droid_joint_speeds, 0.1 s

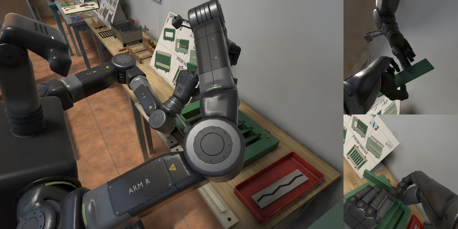R joints 126 16 -76 73 81 -84 36, 624 -8 237, 2 -1 -100, 93 37 2, 2, tips 15 37 125, 24 55 125, 6 54 125, -9 40 57, -21 40 52. L joints 104 17 -102 108 -40 -105 92, 614 20 219, 99 17 0, 0 1 -100, 24, tips 17 -19 107, 17 -72 108, 6 -45 63, -10 -43 56, -22 -42 51. Torso joints 124. Base. Camera 222 -463 592, 34 67 -66, 87 -49 -5

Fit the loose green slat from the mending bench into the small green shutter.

[-0.02, 0.00, -0.01, 0.00, 0.00, 0.01, 0.00, 1.00, 0.000, 0.000, 0.000, 0.000, 0.000, 0.000, 0.000, 0.000, 0.000, 0.000, 0.000, 0.000, 0.000, 0.000, 0.000, -0.10, 0.00, 0.10, 0.01, -0.08, 0.04, -0.09, 0.64, -0.010, 0.050, 0.060, -0.010, -0.046, 0.050, 0.000, 0.000, 0.030, 0.010, 0.020, 0.010, 0.010, 0.010, 0.040, 0.005, 0.000, 0.000, 0.00]
